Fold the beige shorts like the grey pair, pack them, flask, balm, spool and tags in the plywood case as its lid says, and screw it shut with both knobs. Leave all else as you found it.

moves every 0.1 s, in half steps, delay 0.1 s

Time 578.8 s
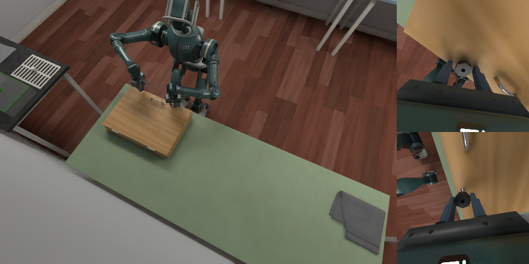C566 R387827486500600500457500410034e349771552 L451837455500600501400500497053e521809464

hold
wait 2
L500490500
L500478500e501478496
L500466500e504460492
L500456500e500452492
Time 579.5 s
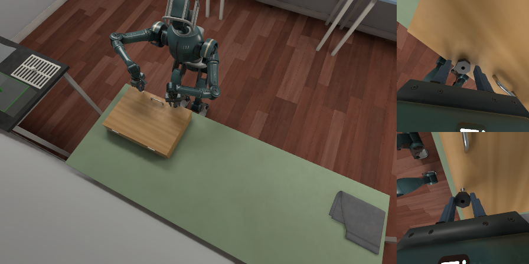C566 R387827486500600500457500410034e349771552 L451833455500600501400500496053e521804463

L500448500e500452494
L501446502e503444495
L505446503e505444496
Re500500500 L509446501e508448500
L514446504e513444502
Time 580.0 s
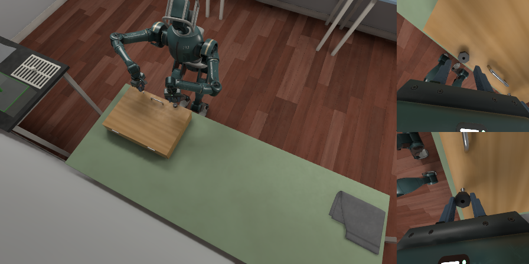C566 R387827486500600500457500410034e349772552 L452819456501600501400501496053e522790462

L519446507e523440505
L519450507e521444508
L519456507e519454509
L516466505e515464508
L514476504e513476507
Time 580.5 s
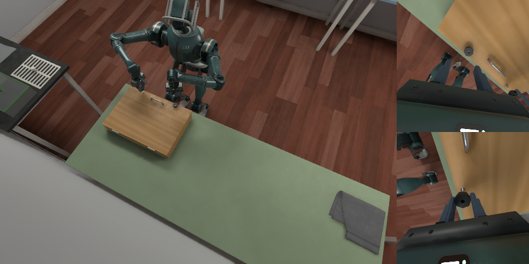C566 R387827486500600500457500410034e349771552 L457806457500600501400500496053e527776464

L507488502
hold
hold
R500502500
R500506500
R500512500
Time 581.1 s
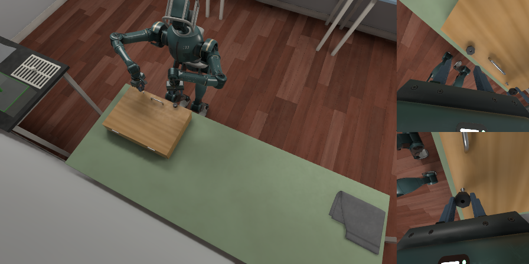C566 R387827486500600500457500410034e349772551 L458804458500600501400501496053e528774465

R500514500
R499514503
R499514503
R500510500
R500508500501500502500
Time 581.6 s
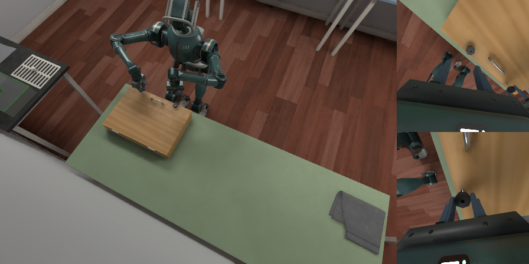C566 R387831486500600500457500410034e349773552 L458804458500600501400501496053e528775465

hold
hold
hold
R502500499
R501502497
R501504497
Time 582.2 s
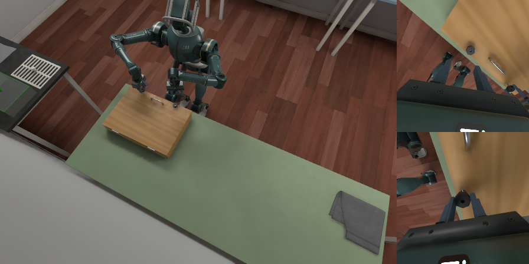C566 R388832486500600500457500410034e349774551 L458804458500600501400501496053e528775465

R501504497
hold
R502504499501500497500
hold
R500504500500500500500
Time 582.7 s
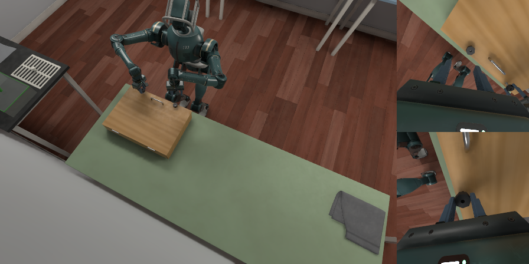C566 R388833486501600501457501410034e349774551 L458804458500600501400501496053e528775465

R499504498
R500504500
R500504500
R500504500
R500506500
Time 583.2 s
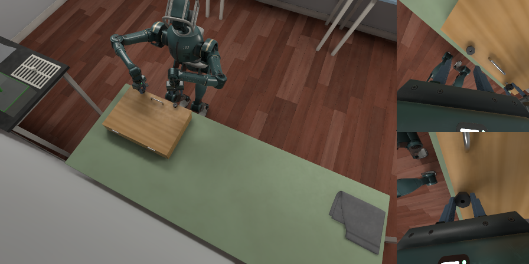C566 R388834486500600500457500410034e349775550 L458804458500600501400501496053e528775465

R500504500
R500504500
R500504500
R500504500
R500504500
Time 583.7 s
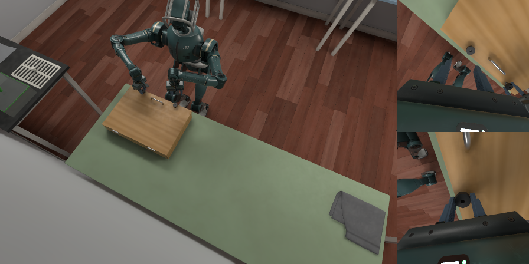C566 R388835486500600500457500410034e349775550 L458804458500600501400501496053e528775465

R500506500
hold
R500504500
R502504499
hold
R500500500
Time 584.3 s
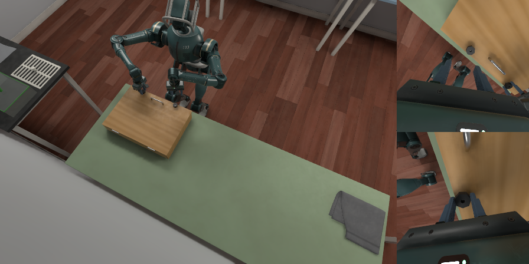C566 R388836486500600500457500410034e349776550 L458804458500600501400501496053e528774465

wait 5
R502500499
R502502499
R502504499500508500500
R502506499500524500500
R502506499500542500500
R502504499500562500500
R502504499500578500500
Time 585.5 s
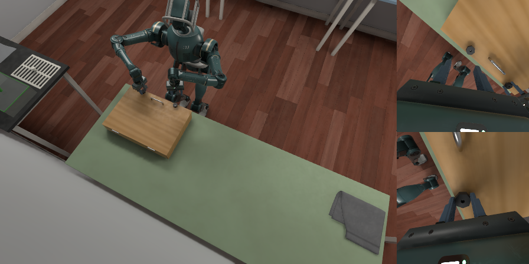C566 R388836486500600500437500422034e349775550 L458804458500600501400501496053e528775465

R502504499500588500500
R502504499500592500500
R502504499500592500500
R499504498500592500500
R499504498500594500500
